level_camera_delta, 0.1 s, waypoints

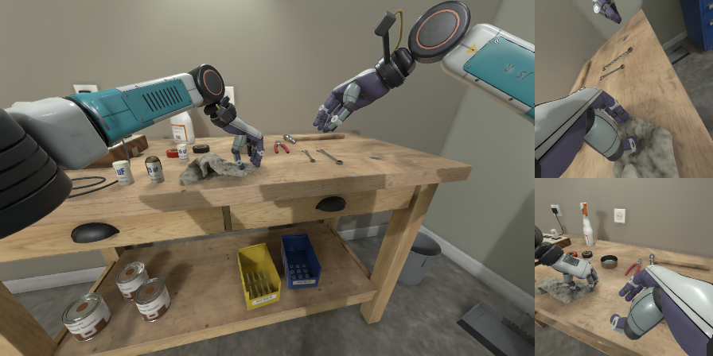R 135 54 439, -56 82 -12, -21 0 98, 35, tips 15 23 122, 21 73 123, 4 73 123, -12 73 120, -28 75 107. L -51 169 485, -4 100 6, -81 0 -58, 34, tips 15 -23 122, 21 -72 123, 4 -73 123, -12 -73 120, -28 -75 107. Camera 186, 0 40 91, 100 0 0

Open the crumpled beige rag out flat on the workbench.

R500500502500500499501t500500500i500500500m500499500r500501500l500500500 L500504502499499500501t501501500i500500500m500501500r500499500l500500500
